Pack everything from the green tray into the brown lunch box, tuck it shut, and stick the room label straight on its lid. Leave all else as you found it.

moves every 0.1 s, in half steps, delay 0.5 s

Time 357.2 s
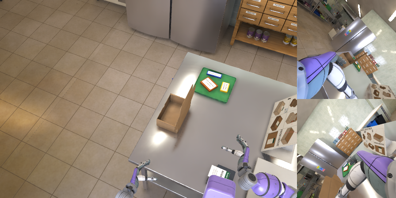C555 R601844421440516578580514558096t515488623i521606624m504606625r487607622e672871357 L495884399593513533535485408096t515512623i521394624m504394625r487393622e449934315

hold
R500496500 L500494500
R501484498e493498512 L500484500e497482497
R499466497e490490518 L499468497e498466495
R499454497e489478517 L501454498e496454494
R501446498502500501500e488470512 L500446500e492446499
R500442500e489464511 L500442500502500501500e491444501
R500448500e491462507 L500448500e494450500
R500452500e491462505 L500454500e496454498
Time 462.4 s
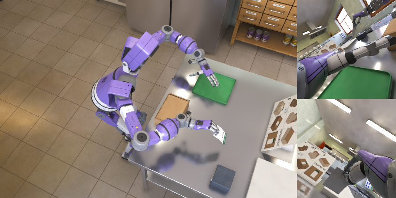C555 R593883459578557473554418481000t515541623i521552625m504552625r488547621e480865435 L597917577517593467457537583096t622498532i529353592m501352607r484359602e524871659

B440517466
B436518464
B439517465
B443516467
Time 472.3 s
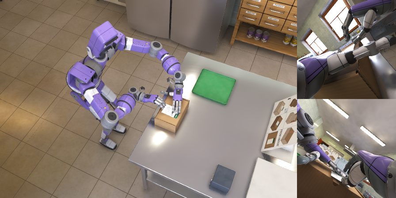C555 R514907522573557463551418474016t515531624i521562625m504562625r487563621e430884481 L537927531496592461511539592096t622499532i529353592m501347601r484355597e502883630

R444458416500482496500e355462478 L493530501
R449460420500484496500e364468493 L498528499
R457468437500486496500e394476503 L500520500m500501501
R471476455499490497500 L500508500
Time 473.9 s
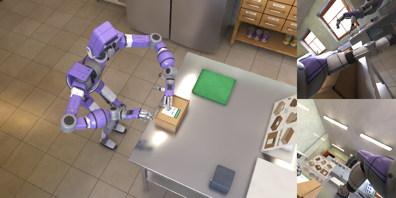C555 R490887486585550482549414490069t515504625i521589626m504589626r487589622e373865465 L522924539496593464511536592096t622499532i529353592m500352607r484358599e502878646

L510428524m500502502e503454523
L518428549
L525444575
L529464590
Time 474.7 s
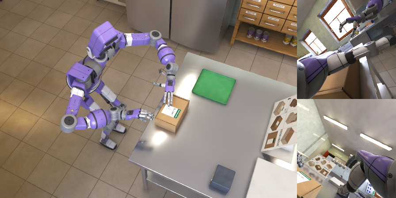C555 R490887486585550482549414490069t515504625i521589626m504589626r487589622e373864465 L523914544496593464511537592096t622499532i529353592m499352607r484359600e501873651

L510492528
hold
hold
L500500500
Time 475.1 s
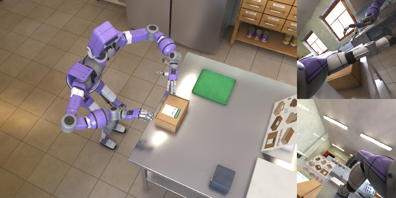C555 R491887486585550482549414490069t515504625i521589626m504589626r487589622e373865465 L529908563496593463511537592096t622499532i529353592m499352607r484359600e496871664

hold
hold
hold
R500498500
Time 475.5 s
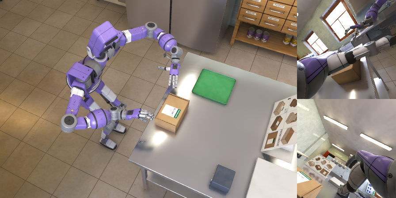C555 R490887486585550482549414490069t515504625i521589626m504589626r487589622e373864465 L532906570496593464511537592096t622499532i529353592m499352607r484359600e494870668

hold
hold
hold
hold
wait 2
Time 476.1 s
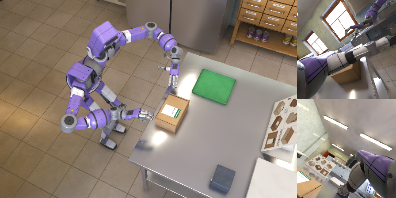C555 R490887486584550482549414490069t515504625i521589626m504589626r487589622e373864465 L532906570496593464511536592096t622499532i529353592m499352607r484359600e494870667

hold
hold
hold
hold
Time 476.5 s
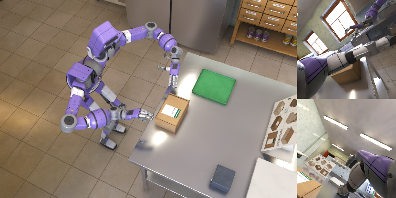C555 R490887486585550482549414490069t515504625i521589626m504589626r487589622e373864465 L532906570496593464511536592096t622499532i529353592m499352607r484359600e494870667

hold
hold
hold
hold
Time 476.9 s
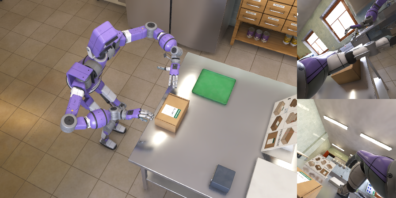C555 R490887486585550482549414490069t515504625i521589626m504589626r487589622e373864465 L532906570496593464511536592096t622499532i529353592m499352607r484359600e494870667

done
